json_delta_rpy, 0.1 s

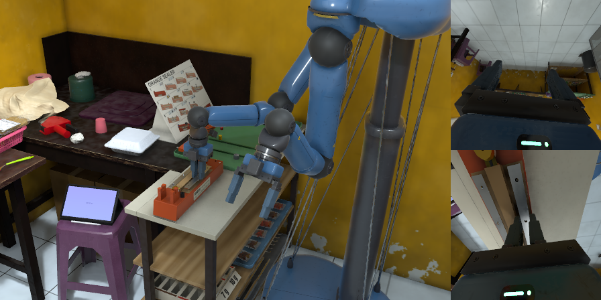R 493 108 89, 1 1 -100, -98 18 -1, 18. L 226 544 278, 23 52 -82, -91 41 0, 94. Base. Camera 43 1523 932, 21 -87 -45, -97 -25 2

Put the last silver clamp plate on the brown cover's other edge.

{"right": {"position": {"x": 0.0, "y": 0.0, "z": -2.2}, "grip": 0.13}}
